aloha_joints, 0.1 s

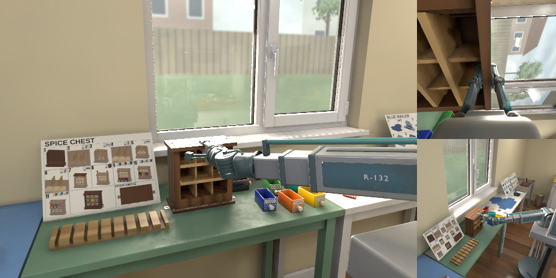R joints -35 82 59 59 -104 -35 16, 744 333 1049, 100 2 2, -2 0 100, 14. Torso joints 640. Base. Camera -249 652 1318, 92 -31 -23, -32 -95 0
[-0.612, 1.423, 0.059, 0.059, -1.816, -0.608, 0.284, 0.14, 0.640, 0.000, 0.000, 0.000]

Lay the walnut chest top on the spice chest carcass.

[-0.612, 1.421, 0.059, 0.059, -1.818, -0.608, 0.288, 0.26, 0.640, 0.000, 0.000, 0.000]
